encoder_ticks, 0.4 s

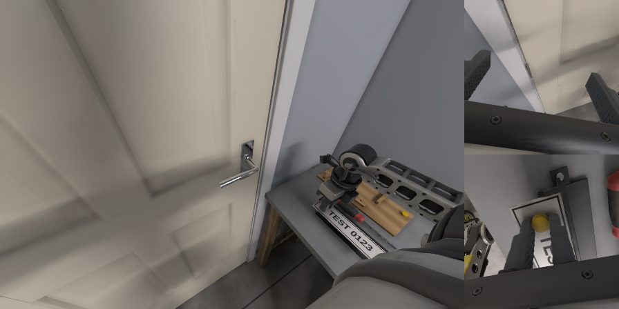R joints -35 56 25 116 -122 89 9, 259 -446 874, 0 -1 -100, 0 -100 1, 18. L joints 97 134 -44 121 -51 79 -29, 221 446 1326, 83 -15 -54, -34 -90 -28, 110. Torso joints 484. Base. Head -26 41. Camera 115 -36 1365, 68 -33 -66, -44 -90 0
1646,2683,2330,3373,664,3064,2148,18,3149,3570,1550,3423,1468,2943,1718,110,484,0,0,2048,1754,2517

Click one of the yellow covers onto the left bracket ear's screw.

1646,2684,2331,3371,667,3066,2147,33,3149,3570,1551,3423,1468,2943,1718,110,484,0,0,2048,1755,2517
